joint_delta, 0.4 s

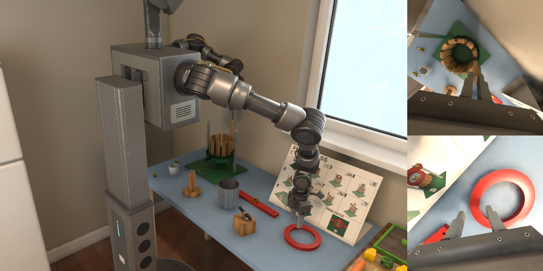R joints 62 54 -122 77 -34 -6 -34, 396 -500 800, 0 0 -100, -50 -86 0, 49. L joints 98 -1 -121 74 -62 16 15, 573 45 1066, 0 0 -100, 47 -88 0, 11. Torso joints 925. Base. Camera -642 -1034 1667, 62 67 -40, 74 -68 1

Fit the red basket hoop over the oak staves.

R490492501487507503498500 L487497495491506493496490 B500500500
